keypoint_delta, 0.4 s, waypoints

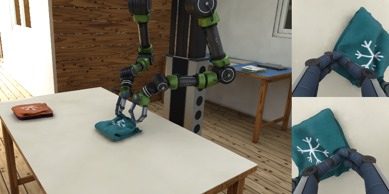R -130 535 1410, -26 94 -23, -27 16 95, 0, tips 0 -6 144, 12 6 147, -12 11 144. L -38 536 1307, -26 94 -23, -92 -17 35, 0, tips 0 5 145, 12 -6 147, -12 -8 145. Base. Camera 609, 1 30 95, 100 -3 0

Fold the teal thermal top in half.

R516519513497499498495499497t500520488i500480490m500489496 L516519513493498500501499494t500476486i500521489m500516493 B500500500
